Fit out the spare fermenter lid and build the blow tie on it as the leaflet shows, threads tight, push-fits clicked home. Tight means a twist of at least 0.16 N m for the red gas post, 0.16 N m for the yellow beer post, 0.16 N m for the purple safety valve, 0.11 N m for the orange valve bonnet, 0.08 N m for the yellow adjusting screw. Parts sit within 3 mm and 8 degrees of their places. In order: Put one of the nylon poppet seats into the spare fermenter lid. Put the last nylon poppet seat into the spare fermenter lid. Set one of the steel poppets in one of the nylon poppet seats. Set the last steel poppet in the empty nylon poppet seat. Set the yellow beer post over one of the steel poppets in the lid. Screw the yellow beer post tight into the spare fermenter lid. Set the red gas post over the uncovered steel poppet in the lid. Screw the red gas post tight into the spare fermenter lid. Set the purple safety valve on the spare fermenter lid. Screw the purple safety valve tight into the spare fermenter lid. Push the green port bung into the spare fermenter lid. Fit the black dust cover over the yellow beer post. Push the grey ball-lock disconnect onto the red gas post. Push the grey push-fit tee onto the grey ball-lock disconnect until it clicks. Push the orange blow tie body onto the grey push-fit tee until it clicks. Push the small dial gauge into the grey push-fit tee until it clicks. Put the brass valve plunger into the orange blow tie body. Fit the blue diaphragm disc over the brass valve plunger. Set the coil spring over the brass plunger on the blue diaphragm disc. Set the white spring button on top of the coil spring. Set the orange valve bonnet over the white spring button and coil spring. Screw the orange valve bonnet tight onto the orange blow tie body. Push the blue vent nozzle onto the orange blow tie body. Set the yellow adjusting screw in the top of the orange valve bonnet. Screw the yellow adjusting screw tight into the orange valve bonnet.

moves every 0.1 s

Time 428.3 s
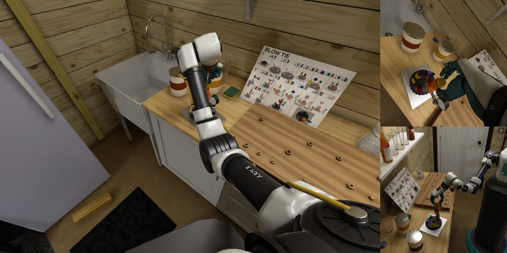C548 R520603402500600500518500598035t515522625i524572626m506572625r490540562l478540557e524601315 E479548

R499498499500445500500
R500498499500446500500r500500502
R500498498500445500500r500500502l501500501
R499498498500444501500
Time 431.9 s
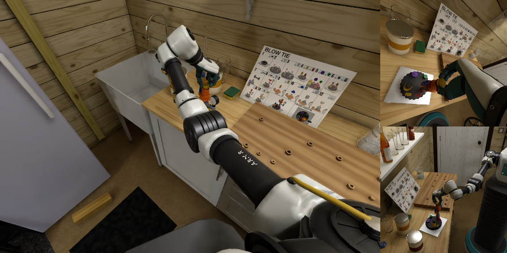C548 R520603402500600501596500527021t517528624i525563625m506564625r490543556l478542551e512582321 E479548

R499498496499503500500t500499500i500502500m500502500
R499498497499481500500t500497500i500504500m500503500
R499499497500465500500t500494500i500508500m500506500r500500501l500500501
R499499498500456500500t499496500i499507500r500500503l500500503
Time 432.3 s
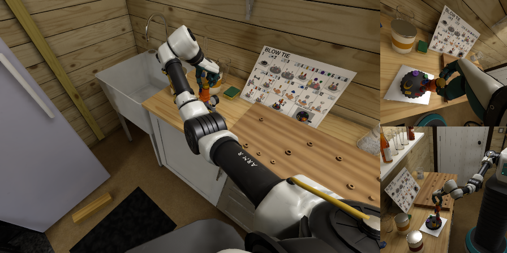C548 R520603402499600500590500544029t517524625i525568626m506568625r490543556l478542551e513587319 E479548

R500498498500452500500i499504500r500499503l500499503
R500498499500449500500t498500500r500498507l501498505
R500498499501448500500i500499500l500499503
R499498499501447499500r500500504l500500503
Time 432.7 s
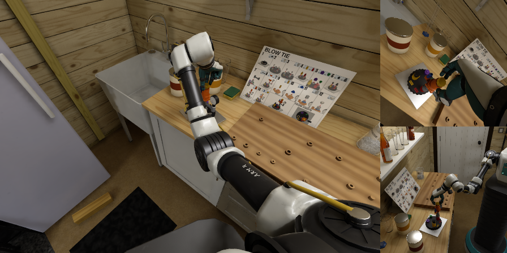C548 R520603402499600500540501592034t515522625i524572626m506571625r490540563l478540556e521599315 E479548

R499498499500448499500r500500502l500500502
R499498498500448500500r500500502
R499498498500447501500
R500498498500448501500l501500501
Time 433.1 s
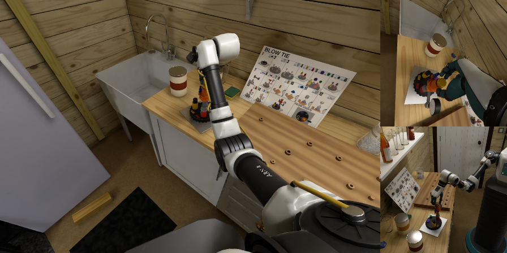C548 R519603402500600500467500594034t515522625i524571626m506571625r490541566l478540558e535601317 E479548

R500498499499448500500
R500498499499448500500l500499501
R499498499500448501500t500503500i500497500m500498500l500499501
R499497498500453501500t500506500i500494500m500495500
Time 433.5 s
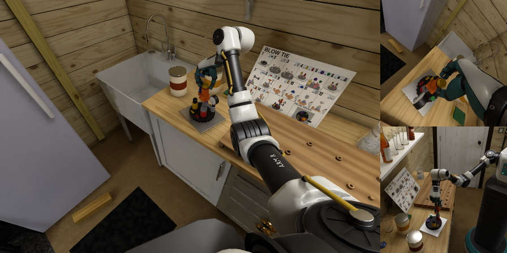C548 R519603402501600500412501547033t515523625i524570626m506571625r490541566l478539560e544591323 E479548

R499497498500460501500t500506500i500494500
R500497498500465500500t500505500i500494500m500495500
R499498498500475500500t500500499i500494500m500495500
R499498498500488500500t500501500i500498500m500499500
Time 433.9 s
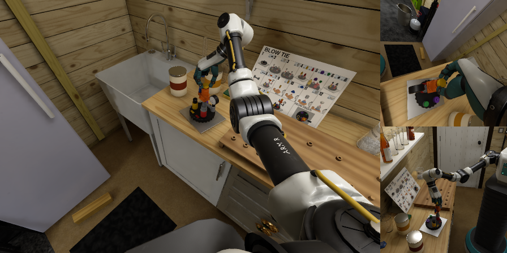C548 R519603402500600500400500499023t516526625i524563626m506565626r490541566l479539560e541575330 E479548

Rt500508498i499498499m500498499r500500499l500500499
Rt500515496i499497498m500497498r500500497l501500497
Rt500517495i499494497m500495497
Rt500515496i499493498m500494498r500500497l501501497
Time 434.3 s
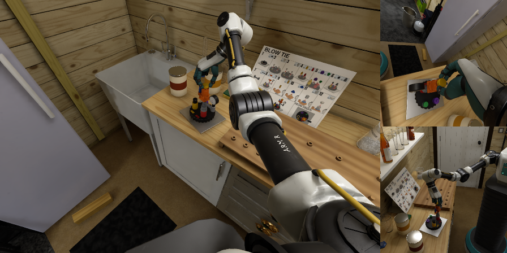C548 R519603402500600500400500496020t516529624i524563625m506565625r490540564l479539557e541574330 E479548

Rr500500497l501500497
Rr500500497l500500498
Rm500493497r500500497l500500498
R499497498500508500500
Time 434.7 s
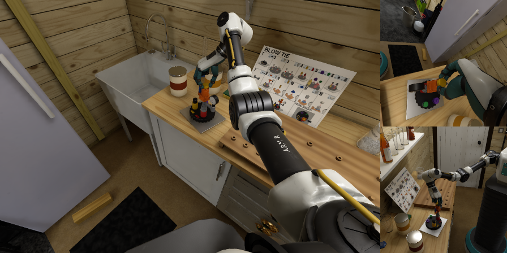C548 R519603402500600500400500497020t516529624i524563625m506565625r490540560l479539554e541574330 E479548

R499497498500521500500r500501497l500501498
R499498498500531500500
R499498497500538500500
R499498498500545500500r499501498l500501499
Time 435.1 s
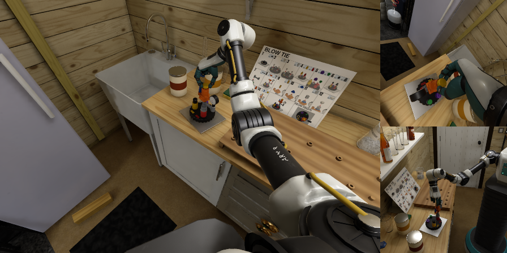C548 R519603402500600500406500535020t515529624i524563625m506565625r491541557l479540552e544588325 E479548

R499498498500549500500
R499498498500550500500
R499498498500551500500
R499498499500551499500
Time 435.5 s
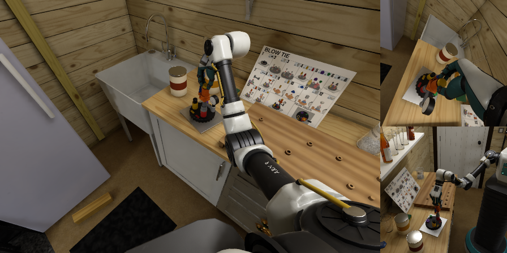C548 R519603402499600500452500588020t515529624i524563625m506565625r490542556l478541551e539600318 E479548

R499498499500551499500
R499498498500551499500
R500497498500550499500
R500498498499550499500
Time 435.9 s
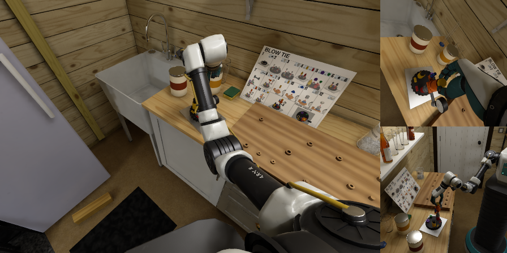C548 R520603402499600500521500598020t515529624i524563625m506566625r490542556l478541551e524601314 E479548

R500498498499551499500
R500497497499551499500
R500497497500551499500
R500498498500550499500
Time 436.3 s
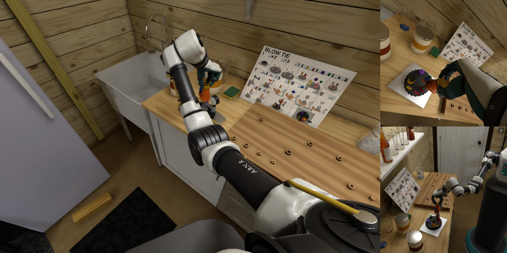C548 R520603402500600500581500559020t515529624i524563625m506566625r490542556l478541551e514591317 E479548

R500497497500538500500t501507498i499496499m500496499r500501500
R500497496500519500500t499500500i500500501m500500501r500500499
R500497497499495500500t500498500i500502500m500502500r500499500
R500498497499473500500t499496500i500504500m500504500r500499500
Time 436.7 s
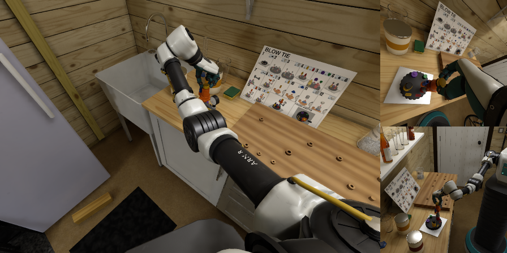C548 R520603402500600500595500533023t516528624i525565626m506567626r490542556l478541551e512584320 E479548

R500499497499458500500t499494500i499507499m500506499r500499502l500500502
R500499498500450500500i499506499m500504500r500499504l500499504
R499498499500447500500i499503500m500501500l500499503
R499499499500446500500t500499500r500500506l501498503
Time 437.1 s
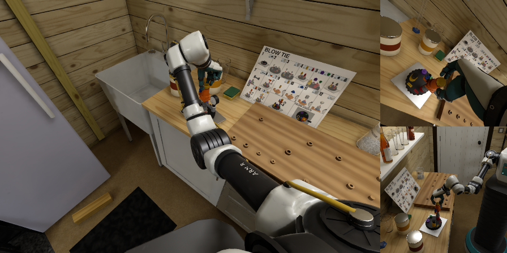C548 R520603402500600500554500584035t515522624i524572625m506572625r490540560l478540555e518597315 E479548

R500499499500447500500l501499503
R500498499500446500500r500500504l501499503
R499498499500447500500
R499498498500447501500r500500502l500500502
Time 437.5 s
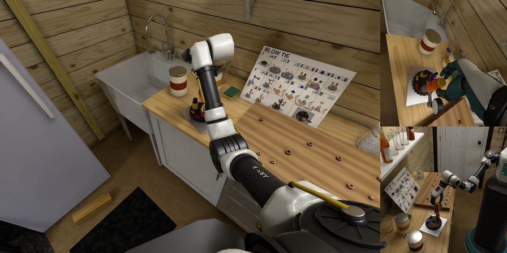C548 R519603403501600500482500598035t515522624i523572626m506571625r490540565l479539558e532602316 E479548

R499498498500447501500
R500497498500446501500
R500498498500446501500
R500498498499448501500
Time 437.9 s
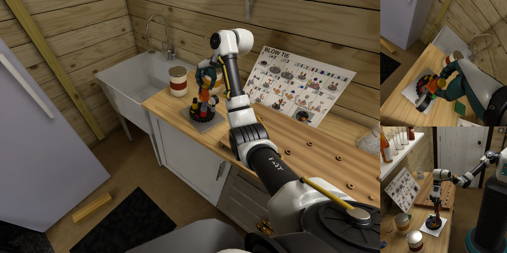C548 R519603402501600500419500558035t515522624i523572626m506571625r490540566l478539559e544594322 E479548

R499498499499452501500t500505500i500494500m500495500
R499497498500463501500
R499498498500474500500t500505500i500493500m500495500
R500498498500480500500t500505500i500493500m500495500
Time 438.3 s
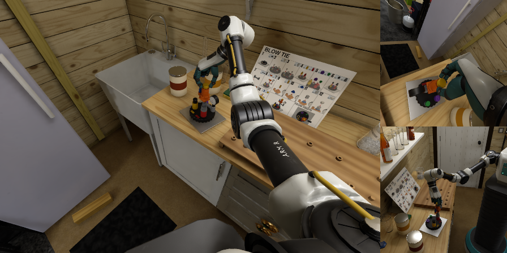C548 R519603402500600500400500508025t515526624i523566626m506566625r490540566l478539559e542579328 E479548

R499497498500481500500t500499500i500493500m500495500
R499498498501482500500t500502499i500497499m500499499
R499498498501485500500t500509498i499497498m500498498r500500499l501500499
R500498497t500515496i499496498m500497498r500500497l501500497
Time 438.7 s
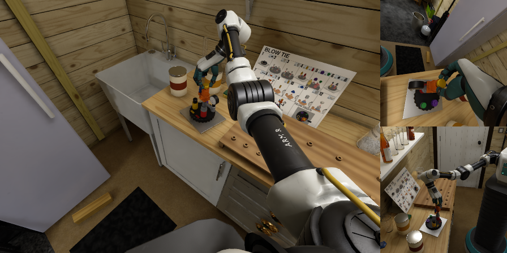C548 R519603402500600500402500483022t516526624i524563626m506564625r490540566l479539559e539565332 E479548

R500498497500502499500t500512497
R500498498500511499500m500496499r500500497l501500497
R499497498500517500500t500510498r500500497l501501497
R499498497500519500500r500500497
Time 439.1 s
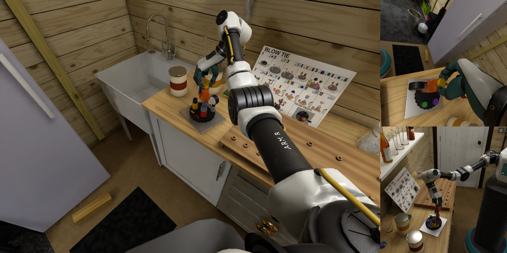C548 R519603402500600500400500494021t515528624i524563626m506565625r490540562l479539555e540573331 E479548

R499498497500519500500
R499498498500519500500i499494498m500495498r500500497l500500498
R499498498500528500500
R500498498500540500500
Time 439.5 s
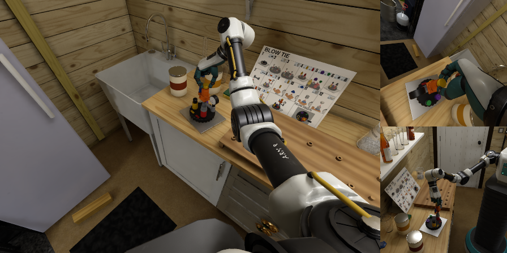C548 R519603402500600500403500525021t515528624i524562625m507565625r490540559l479540553e544585326 E479548

R499498498501548500500i499495499r500501498l500501499
R499498498501553500500t502512497i499494498m499495498
R499498498500554500500t502513497i499493498m499494498l500501499
R499498498500555500500t503514496i499492498m499493498r499501499l500501499
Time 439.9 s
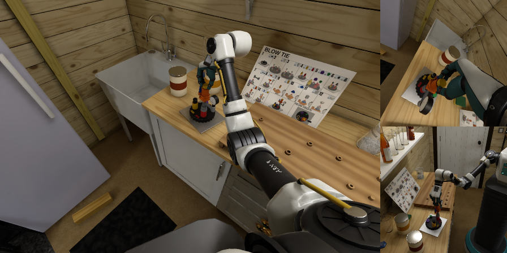C548 R519603402500600500444500583021t515528624i524563625m506565625r490541557l479541552e540599318 E479548

R499498498500556500500
R499498498500555500500r500501499
R500498498499555499500m500492497r500502499
R500498498499555499500
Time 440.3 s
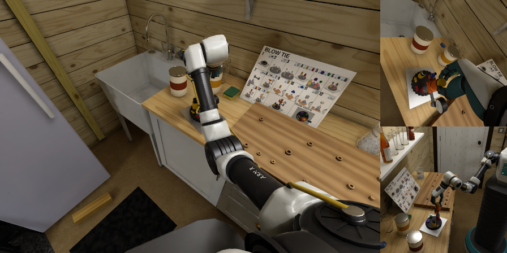C548 R520603402499600501519500598020t516529624i524563626m506565625r490542556l478542551e525602314 E479548

R499498498499556499500
R499498498499555499500
R499498498499553499500
R499498497499548499500
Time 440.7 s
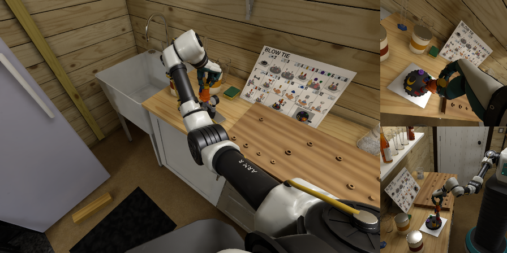C548 R520604402500600500583500556020t516529624i524563626m506565625r490543556l478542551e514591317 E479548

R499498497499542500500t500510497i498493498m500495498
R500498497500527500500t500503499i499498499m500498499
R500498497500507500500t500499500i500501500m500501500
R499498497500484500500t500497500i500503500m500503500
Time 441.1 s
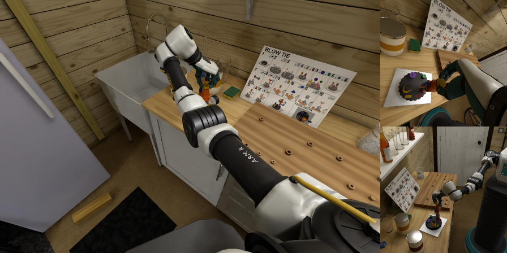C548 R520604402500600501598500521022t517527624i524564626m506565625r490543556l478542551e511580321 E479548

R499498497499468500500t500496500i500505500m500505500
R499499497499458500500t499494500i500508499m500507500r500498504l500499504
R500499499500452500500t499497500i499507499m500504500r500499503l500499503
R500499499500449500500i499503500m500501500r500498506l501498506
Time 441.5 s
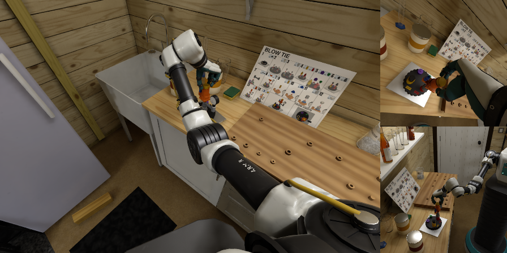C548 R520604402500600500573500569035t516522624i524572625m506572625r490542559l478541554e515594316 E479548

R500498499500448500500t499500500i500499500r500499504l500500503
R500498499500448500500i500498500r500500504l500500503
R499498498500448500500r500500502l500500502
R499498498500447500500r500500502
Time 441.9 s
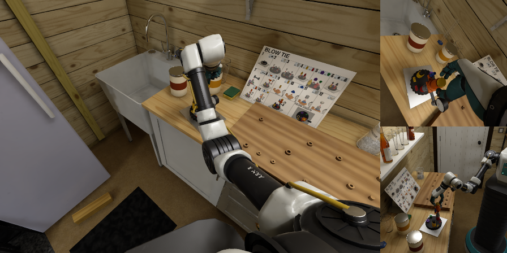C548 R520604402500600499507500600035t515522624i524572625m506571625r490541564l478540558e526602315 E479548

R499498498500447500500r500500502
R500498499500447501500r500500502l501500501
R500498499500448501500r500499501
R500498498500448501500
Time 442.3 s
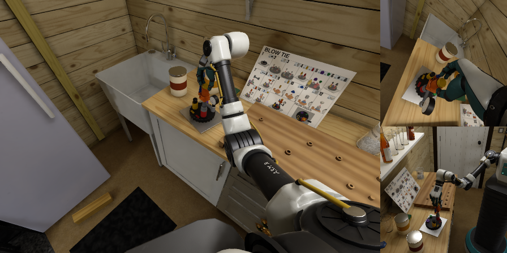C548 R519604402501600500437500578035t515522624i524572625m506571625r490541566l479540559e541598319 E479548

R499498498499448501500l500499501
R499498498499452501500t500505500i500495500m500495500
R499497499500459501500
R500498499500465500500i500495500m500495500
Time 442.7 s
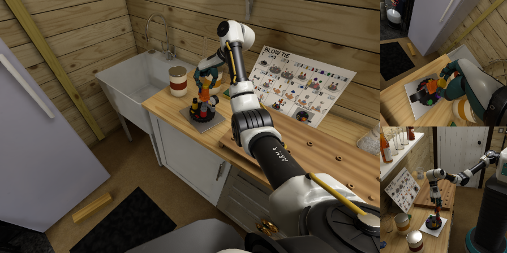C548 R519604402500600500402500522027t515525624i524568625m506568625r490540566l479539560e544584327 E479548

R499497498500472500500t500504500i500495500m500495500
R499497497500485500500t500499500i500495500m500495500
Ri500495500m501500500
Ri500495500
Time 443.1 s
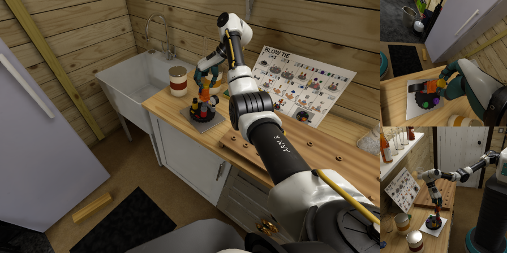C548 R519603402500600500400500497024t516524625i524563626m506564626r490540566l479539560e541575330 E479548

Rt500506499i500499499m500497499l500500499
Rt500511498i499498499m499494498r500501498l500501498
Rr500500497l501500497
Rt500510498i499496499r500500497l501501497
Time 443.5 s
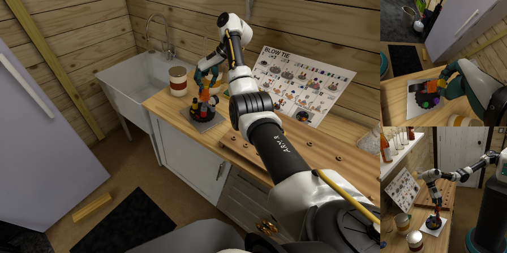C548 R519603402500600500400500497022t515527624i523563625m506564625r490540563l479539558e541575330 E479548

Rt501510497i499495498m500494498r500500497
Rt501511497r500500497l501501498
R499499499r500500497l500500498
Rr500500497l500500498
Ri500495499l500500498
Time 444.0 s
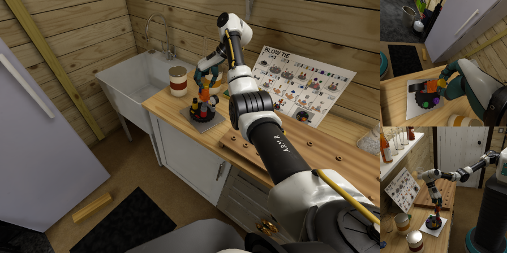C548 R519604402500600500400500497021t516527624i523562625m506564625r490540560l479540554e541574330 E479548

R500498498m500493498r500501497l500501498
Rt501512498l500501498
R500498498500501500500t501514497i499493498m500492497
R499498498500511500500t501522493i498490496m499489495r499502499l500501499
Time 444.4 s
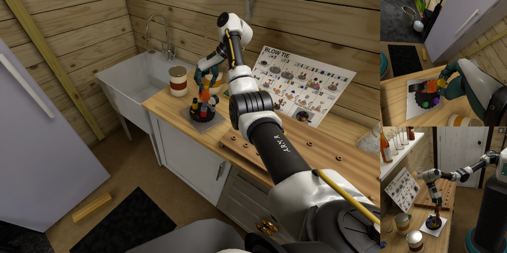C548 R519603402500600500400500497021t516527624i524562625m507564626r490541557l478541552e541574330 E479548

R499499498501524500500t502525491i498488496m499487494
R500499498501532500500t502527491i498487496m499486494
R500498498500539500500t502528490i498486496m499485494
R499499499500545500500i497486495
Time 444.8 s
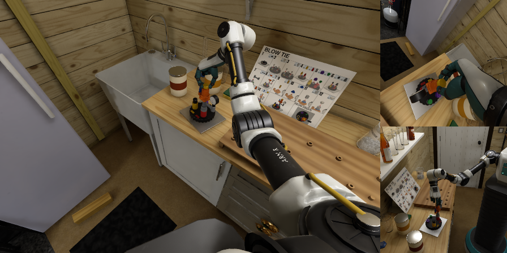C548 R519604402500600500408500538019t516528624i525561625m506563625r490543556l478542551e545589325 E479548

R499499499500549500500
R499499498500549500500
R500499498500549500500
R500499499500549500500
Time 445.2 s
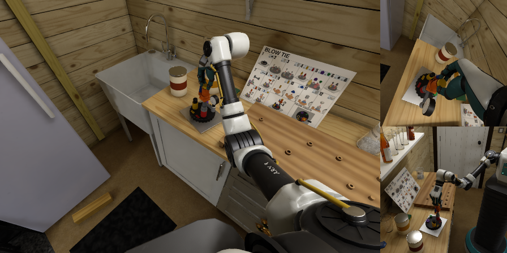C548 R519604403499600500453499589019t516528624i524561625m505563625r490543556l478542551e539601317 E479548

R500499498499549499500
R500499498499550499500
R500499498499550499500
R500499497500547499500
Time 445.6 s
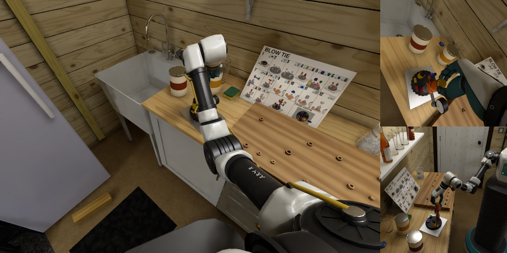C548 R520604403499600500522500598019t515528624i524561625m505563625r490543556l478542551e524601314 E479548

R500498497500532499500
hold
hold
hold
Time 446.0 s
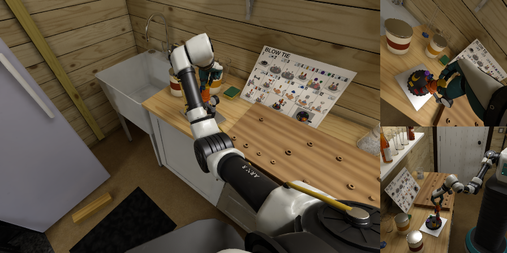C548 R520604402500600501548499588019t516528624i524561625m505563625r490543556l478542551e519599314 E479548

R500499497499523500500
R500499497499542500500
R499498497499534499500
hold
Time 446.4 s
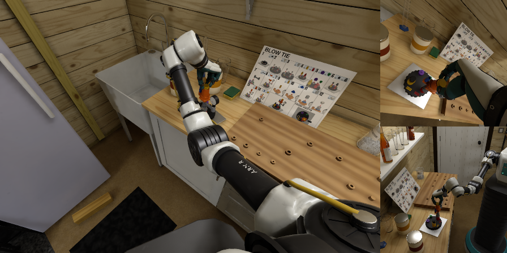C548 R520604402500600501578499563019t516528624i524562625m505563625r490543556l478542551e514593316 E479548

R500498497499503500500
hold
hold
hold
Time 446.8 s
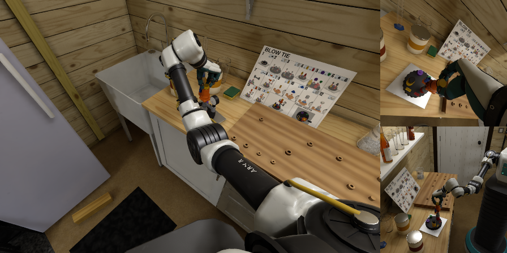C548 R520604402500600501579499561019t515528624i524562625m505563625r490543556l478542551e514592317 E479548

R499499497499518501500
R499499497499536501500
R499498496499536500500
R500498496499520500500
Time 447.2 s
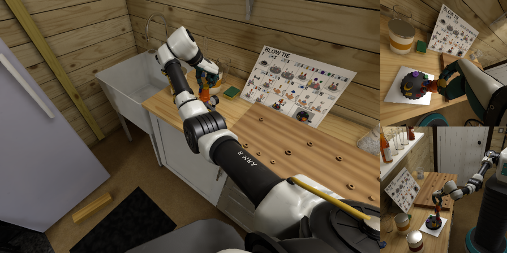C548 R520604403500600501596499529019t514528624i524561625m506564626r490543556l478542551e512583320 E479548

R500498496m500483492
hold
hold
R499498496499496500500t502514496i499493498m499491497
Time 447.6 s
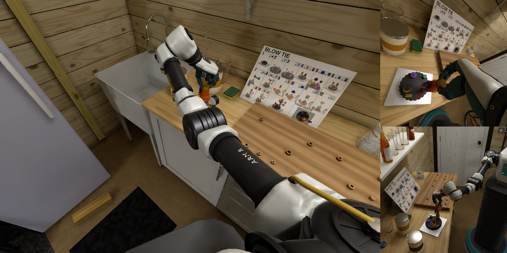C548 R520604402500600501597500524019t513528624i524561625m507564626r490543556l478542551e511581321 E479548

R499498496499493500500t499500500i499500500m499500500
R499498496499493500500t499498500i500502500m499502500
R500499497499493501500t499496500i500504500m500504500
R500499497499479501500t500493499i500508499m500507499r500499502l500499501
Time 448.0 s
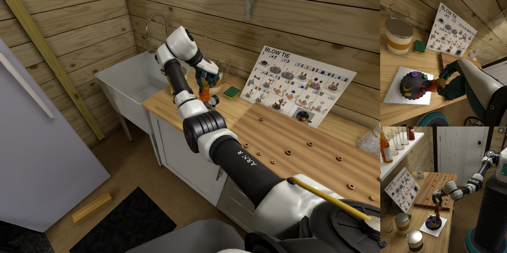C548 R520604402500600501595499533025t513526624i524565626m506567626r490543556l478542551e512584320 E479548

R500499498499462500500t501496500i499508499r500499504l500500503
R500499498500453500500m500503499l500499504
R500498499500452500500t502506501i500497501m500495500r500499508l501498507
R500498499500452500500t501506500i500497501m500495500
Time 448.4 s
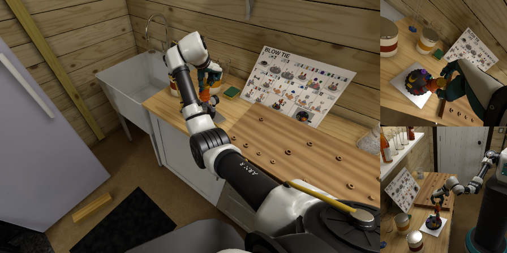C548 R520604402500600500560500580034t514523624i524572625m506571625r490541562l478540556e517597315 E479548

R500498499500455500500t501506500i500496500m500495500
R499498499501470500500t500505500i500494500m500495500
R499498499501490500500t500504500i500494500m500495500
R498498498500511500500t500499500i500494500m500500499
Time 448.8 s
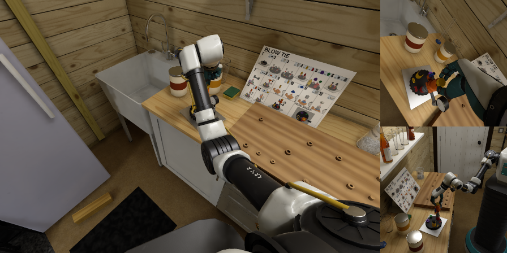C548 R520604403500600501522499598023t515528625i524566626m506565626r490541566l478539560e523601314 E479548

R498499498499525500500t501511497i499496498m500496498r500500499l500500499
R498499498500532500500t502522493i499492497m500491496r500500497l501500497
R499498498500531500500t504529489i498488496m499486495
R500498498500520499500i498488496m499485494r500500497l501501497
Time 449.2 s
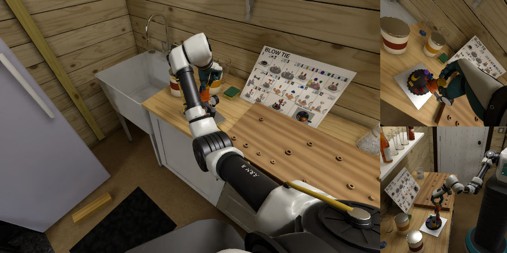C548 R520604402500600500557500582020t511530624i524564625m507566625r490541564l479539557e518597315 E479548

R501498498500508499500t508527490m499484494r500500497
Rt510527490m499483493l500500498
Rt511527490r500500497l500500498
hold
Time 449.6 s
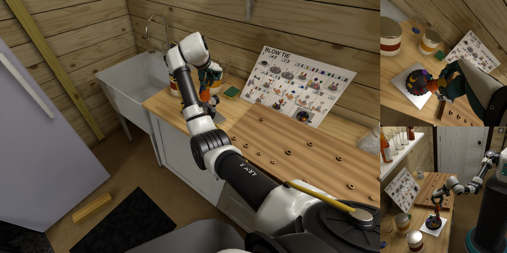C548 R520604402500600500563500578019t511530624i524563625m506566625r490541560l479540555e517596315 E479548

Ri497488496r500501497l500501498
hold
R500498498500508500500t511528489r500501498l500501498
R500498498500521500500
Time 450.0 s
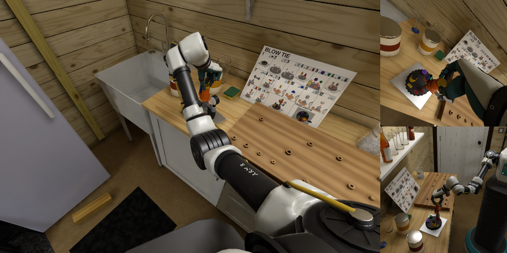C548 R520604402500600500565500576020t511530624i524563625m506566625r490541558l478541552e516596315 E479548

R500498498500524500500
Rt513528489r500501499l500501499
R501498497500505500500
Rt516528489
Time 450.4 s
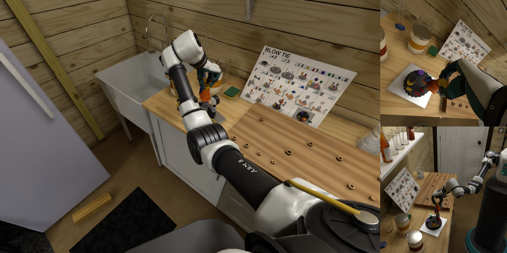C548 R520604402500600501579499561019t509530624i524562625m506567626r490542556l478542551e515592316 E479548

hold
hold
R501498497499497500500t513522493i498492498m499486495
R501497497499494500500t504507498i499497499m500495498
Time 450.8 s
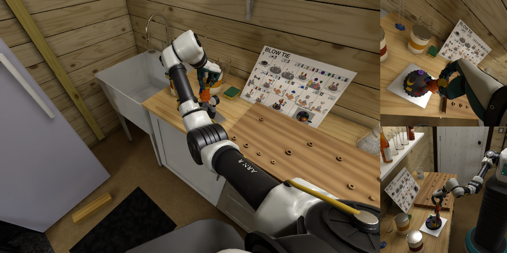C548 R520604402500600501578500562019t511530624i524563625m506567626r490542556l478542551e515593316 E479548

Rt499499500i500501500m500501500
R501498497500499500500t498497500i500503500m500503500
Rt499495500i500504500m500505500
R501497498t501498500i499501500m500502500r500499502l500499501
